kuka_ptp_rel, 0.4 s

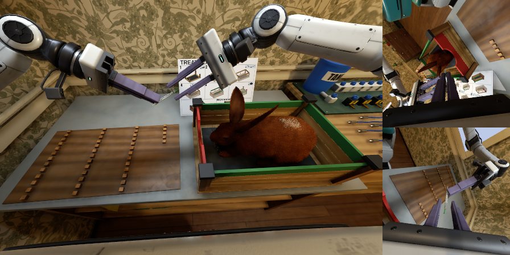R joints 101 39 -93 96 136 -49 72, 481 26 1118, 0 82 -57, 49 50 71, 30. L joints 74 54 -58 102 121 -70 16, 461 88 1106, 2 -81 -59, 49 52 -69, 6. Torso joints 375. Base. Head -3 50. Camera 147 -4 1340, 64 -3 -76, -5 -100 0

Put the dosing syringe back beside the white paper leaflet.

R: PTP_REL {A1 4.41, A2 5.95, A3 2.31, A4 -2.09, A5 4.54, A6 -9.46, A7 -1.92}
L: PTP_REL {A1 4.55, A2 -3.83, A3 -8.68, A4 1.28, A5 -22.68, A6 4.13, A7 15.47}
L: GRIP(0.0)
